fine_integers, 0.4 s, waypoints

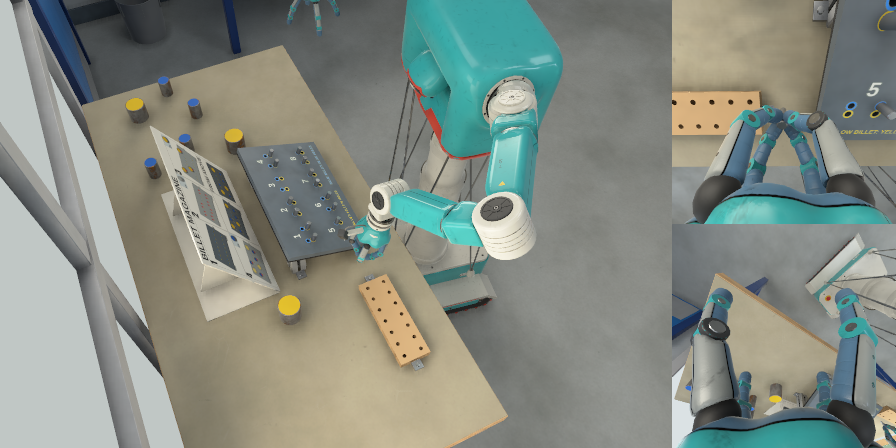R 322 -398 216, 0 0 -100, 0 100 0, 126, tips 0 -73 123, 72 0 123, 0 72 123, -72 0 123. L 383 348 94, 27 5 -96, 79 -59 19, 6, tips 0 8 123, 11 0 123, 0 -11 123, -9 0 123. Base. Camera 625 998 1303, -14 -52 -84, -97 26 0
32185,-39846,21559,3,-31407,9,12610,0,-7256,12322,7237,0,12328,0,7239,12327,-7237,0,12328,38297,34812,9414,26977,13873,4042,579,0,799,12277,1057,0,12279,0,-1121,12295,-852,0,12289,0,0,0

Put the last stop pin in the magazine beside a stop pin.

32227,-39814,21497,3,-31409,0,12610,0,-7253,12323,7235,0,12329,0,7235,12329,-7235,0,12329,39370,27098,10347,26570,13766,4938,0,0,-883,11226,-1288,0,10722,0,1333,10714,1452,0,10662,-2,4,-1
